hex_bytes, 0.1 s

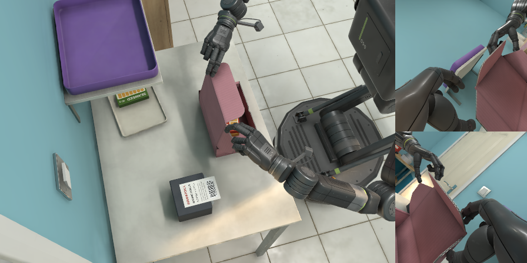R 31 1042 731, -36 72 -59, -15 -67 -73, 60, tips 16 9 124, 24 85 126, 7 84 125, -10 40 66, -22 39 59. L 91 1030 476, -70 59 40, 36 78 -52, 60, tips 15 -9 124, 23 -84 125, 6 -85 125, -10 -41 66, -22 -39 60. Base. Camera 1249, -1 90 44, 100 2 0

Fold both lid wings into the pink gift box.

7FB7FF80780080080069D8008008008007FC7F380080080080080080080080080082E7D5854800800800611800800800800800800800800800800800800800800800800800800
